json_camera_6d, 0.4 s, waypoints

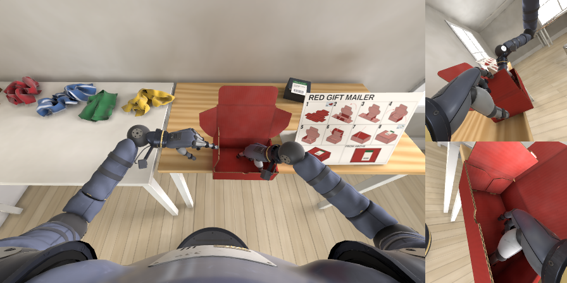R 154 98 685, 0 57 82, -73 -56 39, 70, tips 16 -11 122, 15 104 124, 7 43 74, -10 40 66, -21 40 59. L -36 44 588, 62 47 63, -78 39 48, 63, tips 15 2 125, 14 -107 122, 7 -43 75, -10 -40 66, -21 -39 60. Base. Head 0 55. Camera 1430, 0 -58 -82
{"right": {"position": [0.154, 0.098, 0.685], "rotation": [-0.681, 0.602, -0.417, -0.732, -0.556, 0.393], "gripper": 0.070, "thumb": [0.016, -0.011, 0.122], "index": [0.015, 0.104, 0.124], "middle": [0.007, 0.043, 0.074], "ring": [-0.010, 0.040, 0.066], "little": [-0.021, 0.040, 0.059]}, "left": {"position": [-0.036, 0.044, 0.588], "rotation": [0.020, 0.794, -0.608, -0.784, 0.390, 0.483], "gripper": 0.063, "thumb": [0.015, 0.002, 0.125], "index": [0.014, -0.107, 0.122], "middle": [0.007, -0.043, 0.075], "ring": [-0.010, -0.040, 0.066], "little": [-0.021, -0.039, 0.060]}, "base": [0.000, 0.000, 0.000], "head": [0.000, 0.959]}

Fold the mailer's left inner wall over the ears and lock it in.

{"right": {"position": [0.158, 0.107, 0.693], "rotation": [-0.681, 0.599, -0.421, -0.732, -0.536, 0.420], "gripper": 0.055, "thumb": [0.015, -0.008, 0.123], "index": [0.016, 0.091, 0.127], "middle": [0.007, 0.043, 0.074], "ring": [-0.010, 0.040, 0.066], "little": [-0.021, 0.040, 0.059]}, "left": {"position": [-0.036, 0.045, 0.591], "rotation": [0.021, 0.791, -0.611, -0.788, 0.389, 0.477], "gripper": 0.044, "thumb": [0.015, 0.002, 0.125], "index": [0.016, -0.088, 0.126], "middle": [0.007, -0.043, 0.075], "ring": [-0.010, -0.040, 0.066], "little": [-0.021, -0.039, 0.059]}, "base": [0.000, 0.000, 0.000], "head": [-0.001, 0.959]}
